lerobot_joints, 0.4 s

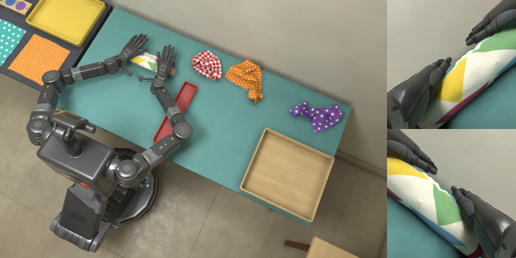R joints 79 25 -85 79 7 -43 76, 715 -58 -2, 50 11 -86, 84 18 52, 30, tips 56 104 74, 26 144 97, 4 153 102, -18 145 97, -39 121 88. L joints 72 31 -75 82 9 -40 66, 717 107 -2, 51 -11 -86, -84 18 -52, 29, tips 55 -104 74, 27 -143 97, 4 -153 102, -18 -145 98, -40 -122 85. Torso joints 187. Base. Camera -1 -554 1626, 26 11 -96, 42 -91 1
{"right_j1.pos": 78.5, "right_j2.pos": 25.2, "right_j3.pos": -84.7, "right_j4.pos": 79.5, "right_j5.pos": 7.2, "right_j6.pos": -43.5, "right_j7.pos": 76.2, "right_grip.pos": 31, "right_thumb_x.pos": 56.3, "right_thumb_y.pos": 103.8, "right_thumb_z.pos": 74.1, "right_index_x.pos": 26.5, "right_index_y.pos": 143.7, "right_index_z.pos": 96.7, "right_middle_x.pos": 4.4, "right_middle_y.pos": 153.1, "right_middle_z.pos": 101.5, "right_ring_x.pos": -17.7, "right_ring_y.pos": 144.9, "right_ring_z.pos": 97.4, "right_little_x.pos": -39.3, "right_little_y.pos": 120.8, "right_little_z.pos": 88.0, "left_j1.pos": 72.4, "left_j2.pos": 30.8, "left_j3.pos": -74.9, "left_j4.pos": 81.6, "left_j5.pos": 9.0, "left_j6.pos": -40.1, "left_j7.pos": 66.2, "left_grip.pos": 30, "left_thumb_x.pos": 55.1, "left_thumb_y.pos": -104.4, "left_thumb_z.pos": 74.0, "left_index_x.pos": 26.6, "left_index_y.pos": -143.4, "left_index_z.pos": 96.8, "left_middle_x.pos": 4.1, "left_middle_y.pos": -153.2, "left_middle_z.pos": 101.9, "left_ring_x.pos": -17.8, "left_ring_y.pos": -144.7, "left_ring_z.pos": 97.7, "left_little_x.pos": -40.0, "left_little_y.pos": -122.4, "left_little_z.pos": 85.1, "t1.pos": 187.3, "forward.pos": 0.0, "left.pos": 0.0, "turn_left.pos": 0.0}

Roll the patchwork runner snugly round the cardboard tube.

{"right_j1.pos": 77.4, "right_j2.pos": 26.8, "right_j3.pos": -84.2, "right_j4.pos": 83.6, "right_j5.pos": 5.8, "right_j6.pos": -45.9, "right_j7.pos": 76.8, "right_grip.pos": 31, "right_thumb_x.pos": 56.3, "right_thumb_y.pos": 103.8, "right_thumb_z.pos": 74.1, "right_index_x.pos": 26.4, "right_index_y.pos": 143.7, "right_index_z.pos": 96.6, "right_middle_x.pos": 4.4, "right_middle_y.pos": 153.1, "right_middle_z.pos": 101.5, "right_ring_x.pos": -17.8, "right_ring_y.pos": 145.0, "right_ring_z.pos": 97.3, "right_little_x.pos": -39.3, "right_little_y.pos": 122.7, "right_little_z.pos": 85.8, "left_j1.pos": 70.7, "left_j2.pos": 32.4, "left_j3.pos": -74.2, "left_j4.pos": 85.7, "left_j5.pos": 7.3, "left_j6.pos": -42.1, "left_j7.pos": 67.2, "left_grip.pos": 31, "left_thumb_x.pos": 55.1, "left_thumb_y.pos": -103.4, "left_thumb_z.pos": 75.0, "left_index_x.pos": 26.6, "left_index_y.pos": -143.3, "left_index_z.pos": 96.8, "left_middle_x.pos": 4.0, "left_middle_y.pos": -153.3, "left_middle_z.pos": 101.8, "left_ring_x.pos": -17.6, "left_ring_y.pos": -143.7, "left_ring_z.pos": 98.3, "left_little_x.pos": -40.0, "left_little_y.pos": -122.5, "left_little_z.pos": 86.0, "t1.pos": 187.1, "forward.pos": 0.1, "left.pos": 0.0, "turn_left.pos": 0.0}
